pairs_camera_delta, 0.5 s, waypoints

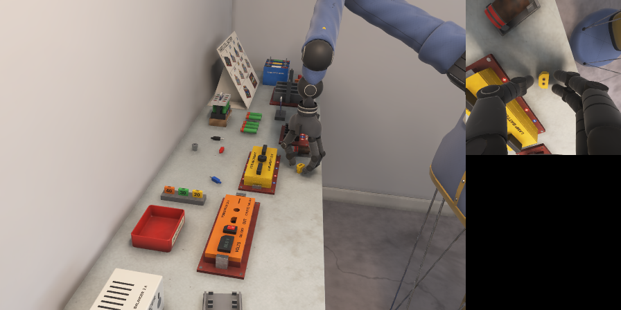R 225 27 1319, -3 88 47, 77 32 -55, 35, tips 0 -30 176, 15 28 178, -15 28 178. Base. Camera 670, 4 -88 -47

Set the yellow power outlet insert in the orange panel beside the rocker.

position x=+0 y=+3 z=+2 rotation rx=+0.1 ry=+0.0 rz=+0.1 grip=-5 thumb thumb_x=+0 thumb_y=+4 thumb_z=+0 index index_x=+0 index_y=-5 index_z=+0 middle middle_x=+0 middle_y=-5 middle_z=+0 | base forward=+0 left=+0 turn_left=+0.0
